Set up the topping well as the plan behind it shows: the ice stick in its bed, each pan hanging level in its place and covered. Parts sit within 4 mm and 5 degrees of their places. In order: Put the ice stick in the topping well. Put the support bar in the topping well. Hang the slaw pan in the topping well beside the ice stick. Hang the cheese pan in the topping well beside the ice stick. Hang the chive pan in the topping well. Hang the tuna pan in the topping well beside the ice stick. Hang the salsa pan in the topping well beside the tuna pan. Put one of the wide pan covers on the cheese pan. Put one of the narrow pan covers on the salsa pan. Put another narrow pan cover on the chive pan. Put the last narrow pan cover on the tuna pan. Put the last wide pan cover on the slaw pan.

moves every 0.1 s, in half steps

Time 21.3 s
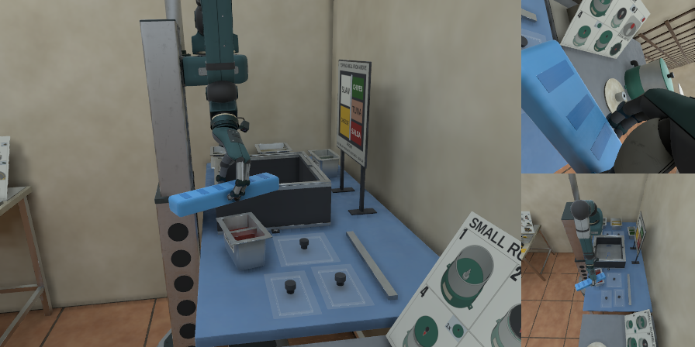C518 R477575458469594486553505416049t516514624i524578625m507578625e475435489

R470496510
hold
R496498501
R498498501
hold
R498498501500500500500
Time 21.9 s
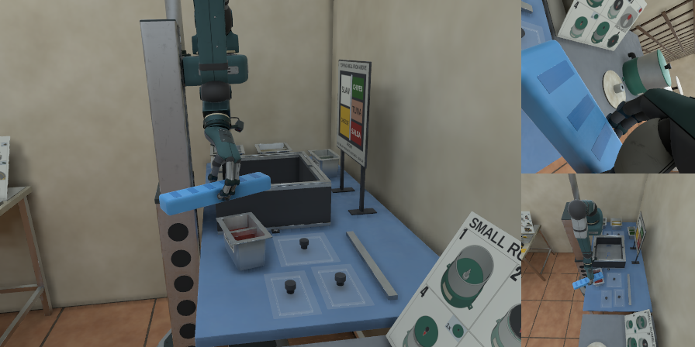C518 R473575459468594487551505414049t515514624i524578625m507579625e472435489

hold
R498498501
hold
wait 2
B498500502
B493500509
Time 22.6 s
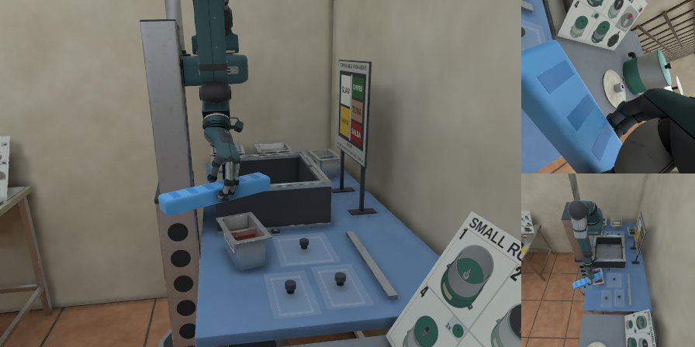C518 R473575459468594487551505414049t515514624i524578625m507579625e472435488

B485500519
B477499529
B469499538
R500496500 B461498546
B454498555
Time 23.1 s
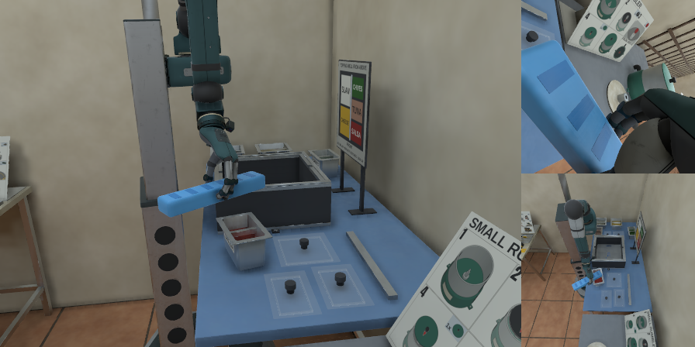C518 R471575460470594482562505422049t515514624i524578625m507579625e467435488

B449497562
R498498501 B444497568
B440496573
B436495578
R500498500500498500500 B434495580
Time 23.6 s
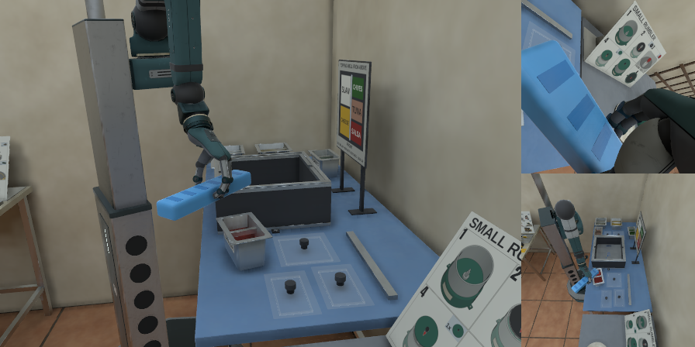C518 R467575460476594475581505441049t515514624i524578625m507579625e456435486

Rt502527494i498486498 B433495579
B433495581
R502498499500500500500 B433495581
B435495579
B438495575
